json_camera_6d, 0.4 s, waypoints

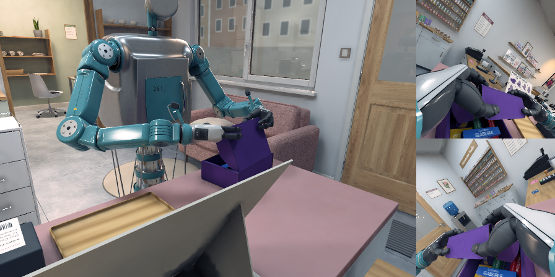R 68 -26 858, 65 -5 76, 76 13 -64, 52, tips 16 13 124, 21 80 126, 4 81 126. L 163 -58 967, -63 39 -67, -76 -14 64, 52, tips 17 -13 125, 21 -80 126, 4 -81 126. Base. Camera 1223, 2 -95 -31
{"right": {"position": [0.068, -0.026, 0.858], "rotation": [0.068, -0.990, -0.126, 0.761, 0.134, -0.635], "gripper": 0.052, "thumb": [0.016, 0.013, 0.124], "index": [0.021, 0.080, 0.126], "middle": [0.004, 0.081, 0.126]}, "left": {"position": [0.163, -0.058, 0.967], "rotation": [-0.152, -0.911, -0.383, -0.759, -0.141, 0.636], "gripper": 0.052, "thumb": [0.017, -0.013, 0.125], "index": [0.021, -0.080, 0.126], "middle": [0.004, -0.081, 0.126]}, "base": [0.000, 0.000, 0.000]}

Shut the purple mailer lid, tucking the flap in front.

{"right": {"position": [0.045, 0.015, 0.890], "rotation": [-0.057, -0.983, 0.177, 0.709, -0.165, -0.686], "gripper": 0.052, "thumb": [0.014, 0.013, 0.124], "index": [0.021, 0.080, 0.126], "middle": [0.004, 0.081, 0.126]}, "left": {"position": [0.140, -0.017, 1.000], "rotation": [-0.463, -0.843, -0.275, -0.711, 0.167, 0.683], "gripper": 0.052, "thumb": [0.014, -0.013, 0.125], "index": [0.021, -0.081, 0.125], "middle": [0.004, -0.081, 0.125]}, "base": [0.000, 0.000, 0.000]}
